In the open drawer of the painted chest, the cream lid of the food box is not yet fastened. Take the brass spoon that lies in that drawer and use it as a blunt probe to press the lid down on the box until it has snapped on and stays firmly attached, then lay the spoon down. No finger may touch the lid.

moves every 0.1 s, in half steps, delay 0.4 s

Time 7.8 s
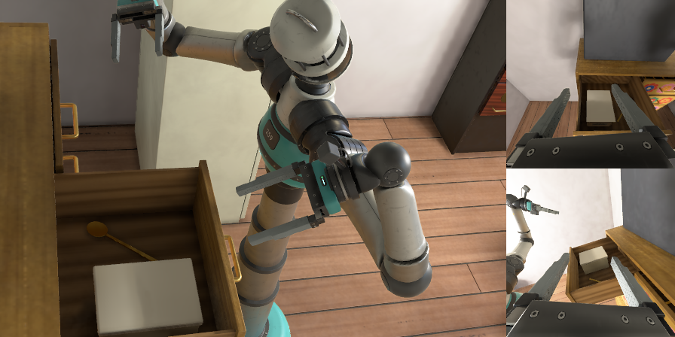C547 R481722524510522403406534498080e497769604 L535708416414550485476488596080e614739419

hold
R502504491502498501500
R507510478506496505491
R512520456510492510500
R519530434514486514484
R524536417519482518500
R526540409524482521491
R526544406524482521500
R526544409524480521492
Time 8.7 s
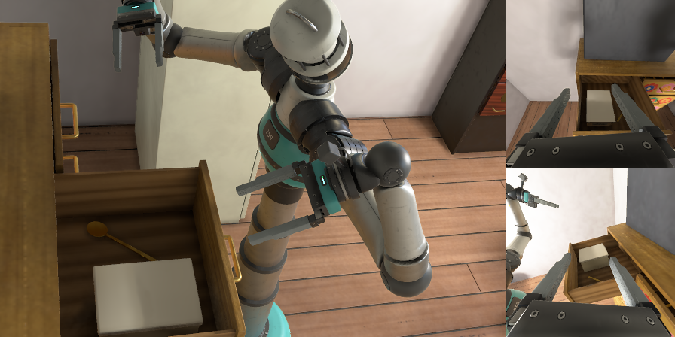C547 R483725517513527405405530495070e495768601 L535708416414550485476488596080e614739419

R522546418524480521500
R520544426524480521496
R515544438524480521500
R512544449524480521500e495476435
R508544458524482521500e499476440
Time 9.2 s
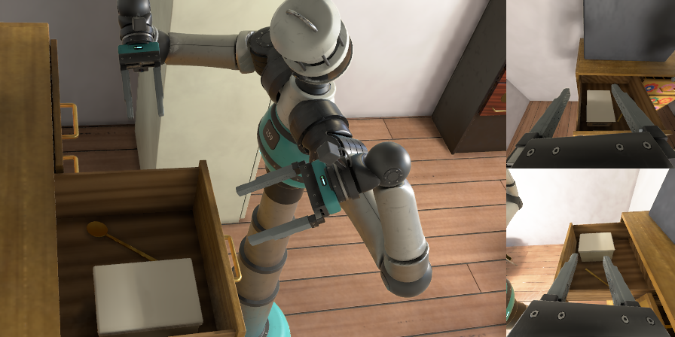C547 R490736492522551417403514482048e487761583 L535708416414550485476488596080e614739419

R505542468524482521500e501476447
R502542478523480523500
R499542489523480523496
R497540495524480521500e502470478
R494542498524480521497e501462483
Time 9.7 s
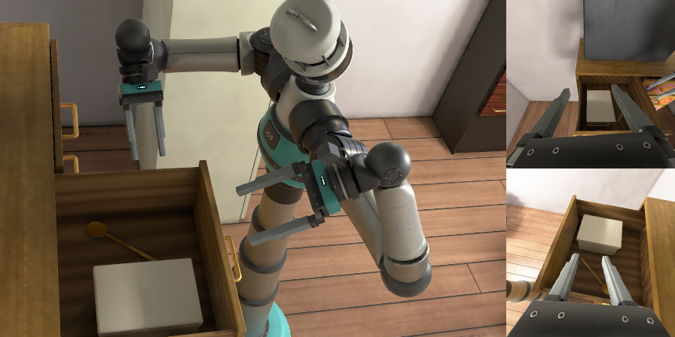C547 R493749477524572435406501466044e485754564 L535708416415550485476488596080e614739419

R493542499524480521500e503468477
R493540499524480521500e506466477
R493540499524480521500e506464477
R492540501524480521500e507464478
R492540501524480521500e510468475
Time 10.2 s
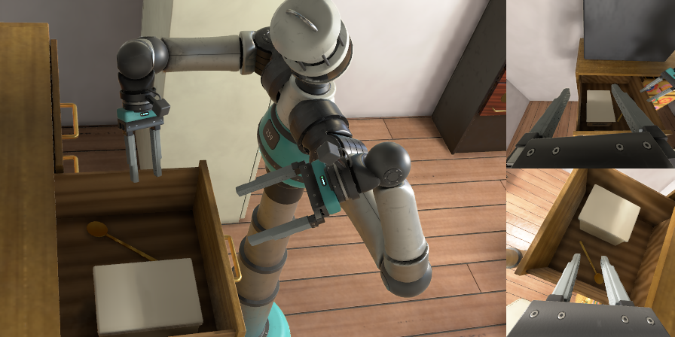C547 R493760475518589458415492447039e486746556 L535708416414550485476488596080e614739419

R493538499524482521497e512474469
R493538499524480521500e513478467
R491538498524480521500e516472467
R490538500524480521500e517476465
R490540500524480521500
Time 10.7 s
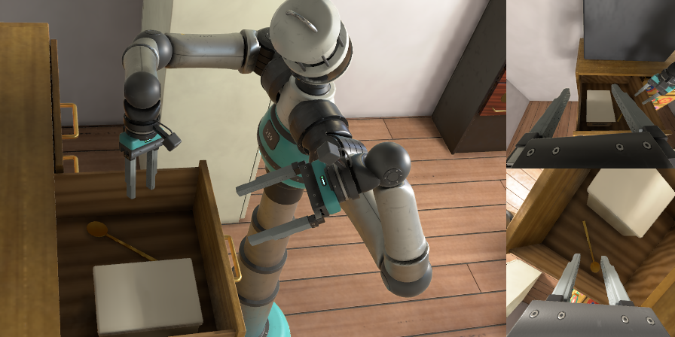C547 R491771475505598481429490430039e488737549 L535708416414550485476488596080e615739419

R486550499522480520500
R480566500520482520497
R476576501518486516500
R476576504511490511500
R479564504505494507500
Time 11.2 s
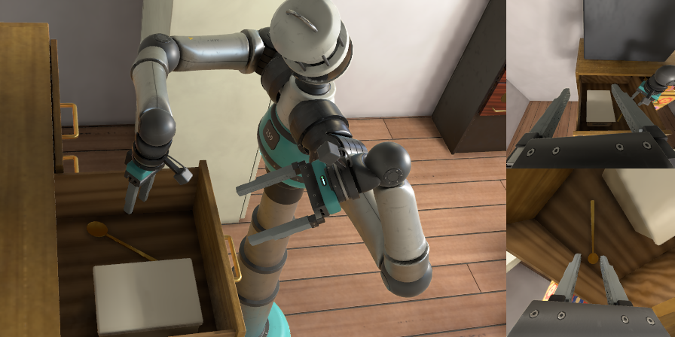C547 R488782475486599503445495417036e492732540 L535708416414550485476488596080e615739419

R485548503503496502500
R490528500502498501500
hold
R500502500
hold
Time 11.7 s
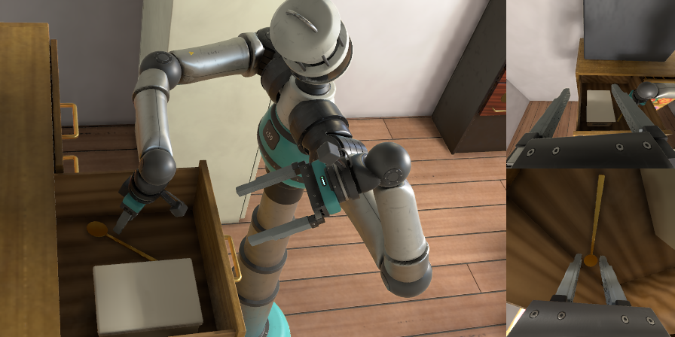C547 R482800475475596513454500411033e494739535 L535708416414550485476488596080e615739419

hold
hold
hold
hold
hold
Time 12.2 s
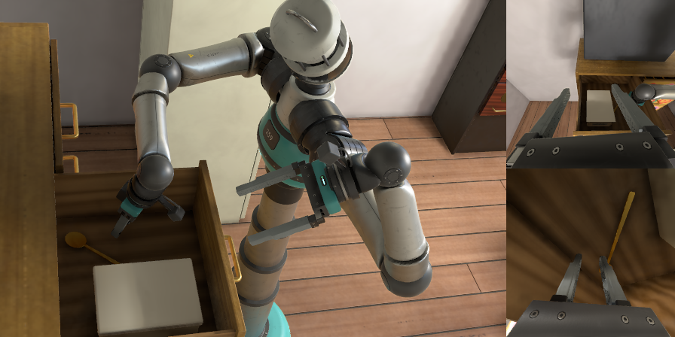C547 R481803475474596513455500411033e494741534 L535708416414550485476488596080e615739419

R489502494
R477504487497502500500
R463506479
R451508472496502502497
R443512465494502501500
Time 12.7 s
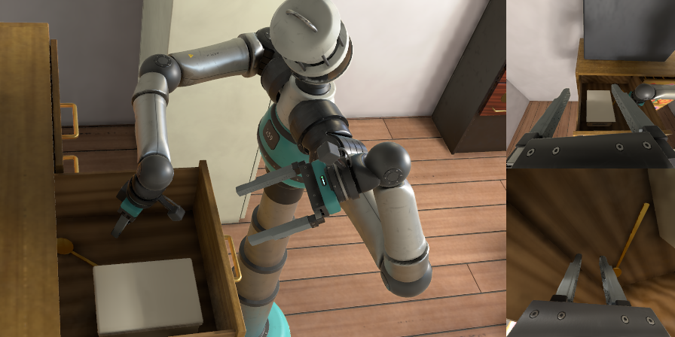C547 R481803475474596513455500411033e494741534 L535708416414550485476488596080e615739419

R442516467494502501500
R450522473
R459526481
R473526486499500502500
R483522492
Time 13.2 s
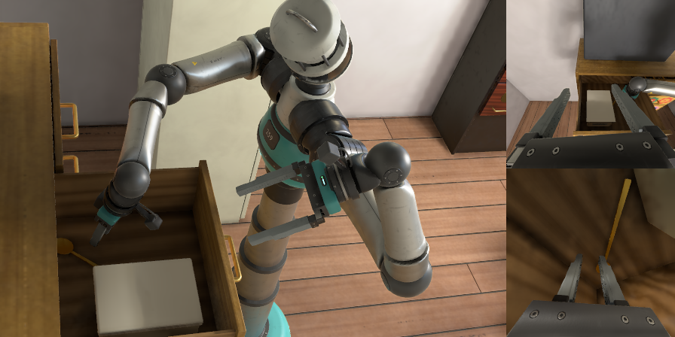C547 R469805468474596510453497412030e497743529 L535708416414550485476488596080e615739419

R491512498499500502500
hold
hold
hold
R498500499
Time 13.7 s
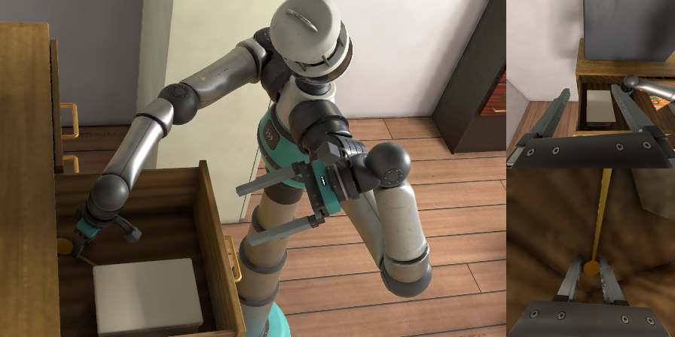C547 R461812465474596509452496412030e505748520 L535708416414550485476488596080e615739419

R497504500
R497508500
R496508499500502500500
R497508498
R498508499
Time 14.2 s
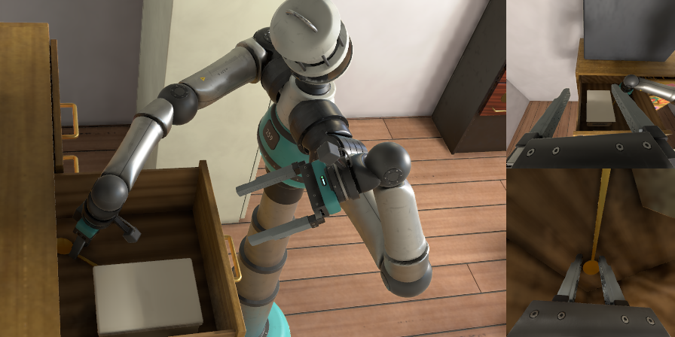C547 R460812465473596509452495412030e505748520 L535708416414550485476488596080e615739419

R500508500
R499508502
R497508500
R498508499
R500500500
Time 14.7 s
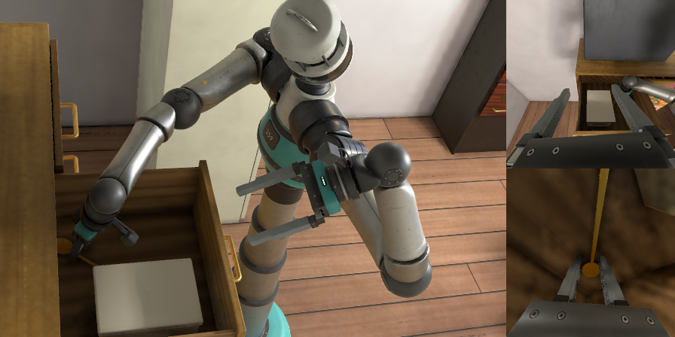C547 R460814465474596509451495413030e507749518 L535708416414550485476488596080e615739419

hold
hold
hold
hold
hold
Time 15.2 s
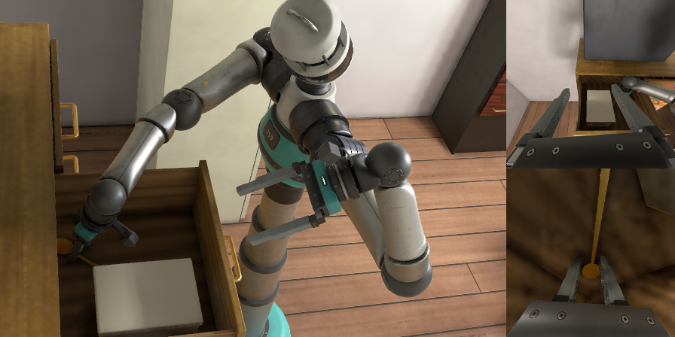C547 R460815465474596509452495413030e507750518 L535708416414550485476488596080e615739419

R498502499500500500470
hold
hold
R500502500
hold
hold
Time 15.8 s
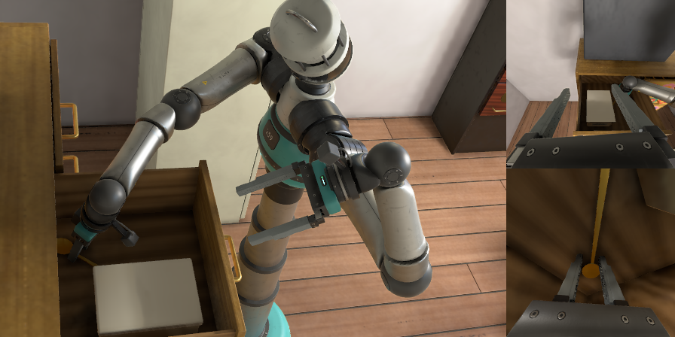C547 R459815465474596509451495413026e507750518 L535708416414550485476488596080e615739419

hold
hold
R508502503498500493500
R517504508494500485500
R526504513491500475500
R534504519488500467500
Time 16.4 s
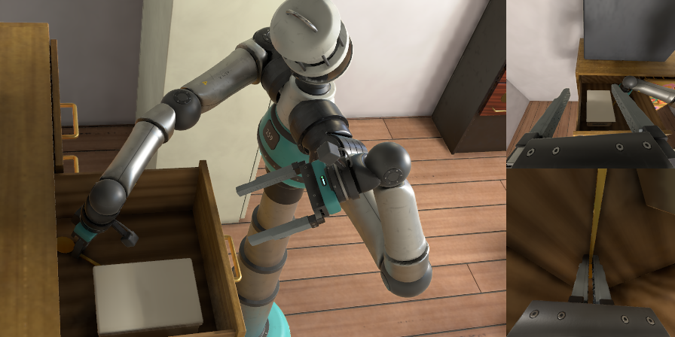C547 R459815465473596509451495413006e507750518 L535708416414550485476488596080e615739419

R538498520487500464500
R535482520489500469500
R525446520492500478500
R515410522491502488500
R512392520493504492500
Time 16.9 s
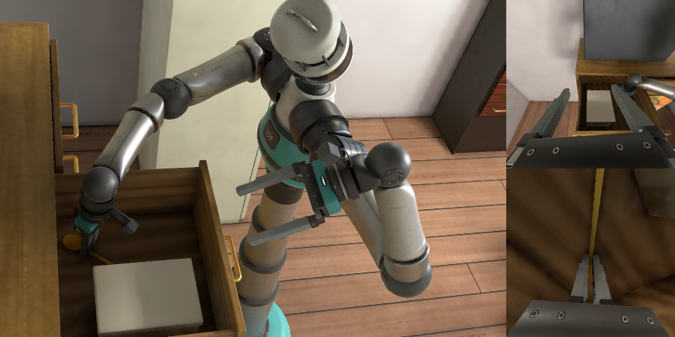C547 R465815468492600502451498413006e500750525 L535708416414550485476488596080e615739419

R515392517492504491500
R521402499487506484500
R528416481483510479500
R533440465479510475500
R537462450475510473500
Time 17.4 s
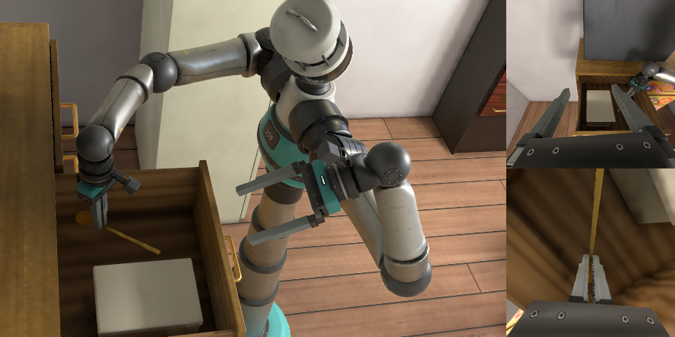C547 R471795473507600493449498414006e492743538 L535708416414550485477488596080e615739419

R535478443475512473500
R534482440474512475500
R536484442474512475500
R535484443475512473500
R533482442474512472500
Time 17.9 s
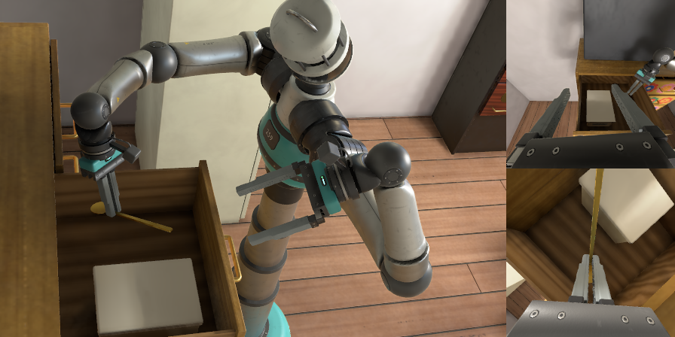C547 R479778465526593474441494419006e491738540 L535708416414550485476488596080e615739419

R533480442473512473500
R535480443474512475500
R533480445474512475500
R532480444474512475500
R530478442475512473500
